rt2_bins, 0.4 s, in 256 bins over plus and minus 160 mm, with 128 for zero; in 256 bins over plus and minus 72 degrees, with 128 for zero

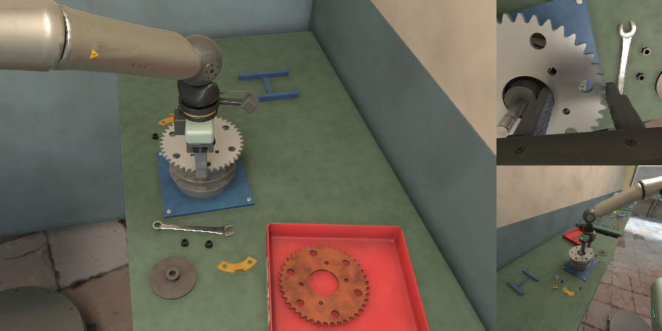R 567 -40 123, 0 0 -100, -16 -99 0, 56. Camera 487 -669 777, 18 66 -73, 97 -22 4

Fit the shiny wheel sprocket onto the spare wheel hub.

0 128 128 126 127 128 128 103
